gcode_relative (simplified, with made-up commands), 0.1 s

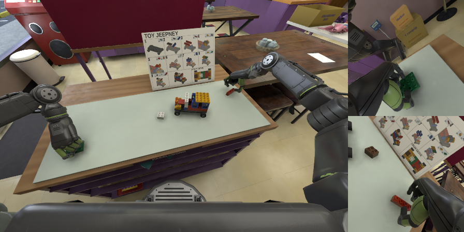R 638 -335 36, -1 -1 -100, 77 64 -1, 22, tips 17 21 107, 17 72 108, 6 44 74, -10 41 66, -21 39 60. L 288 408 15, -1 0 -100, 93 36 -1, 19, tips 17 -23 106, 17 -71 107, 6 -44 66, -9 -41 59, -21 -40 53. Base. Head 0 52. Camera 97 1 476, 61 0 -79, 0 -100 0

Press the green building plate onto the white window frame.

T1 G91 G1 X0.0 Y0.0 Z0.0 A0.0 B0.0 C0.0 S21.9
T2 G91 G1 X6.1 Y-12.3 Z3.9 A0.0 B0.0 C1.9 S4.0
